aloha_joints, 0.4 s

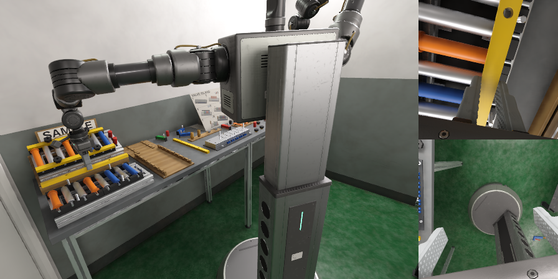R joints 170 34 -146 144 -44 38 -138, 317 -283 423, 0 0 -100, -62 -78 0, 110. L joints 87 99 -106 81 -72 3 11, 236 742 125, 0 0 -100, 88 48 0, 19. Torso joints 805. Base. Camera -653 419 525, 90 -21 -38, -26 -96 -7
[1.519, 1.732, -1.846, 1.422, -1.251, 0.054, 0.196, 0.17, 2.962, 0.589, -2.546, 2.509, -0.773, 0.658, -2.412, 1.00, 0.805, 0.000, 0.000, 0.000]

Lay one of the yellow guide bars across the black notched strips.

[1.514, 1.712, -1.850, 1.396, -1.244, 0.063, 0.190, 0.00, 2.961, 0.589, -2.546, 2.508, -0.773, 0.658, -2.413, 1.00, 0.805, 0.000, 0.000, 0.000]
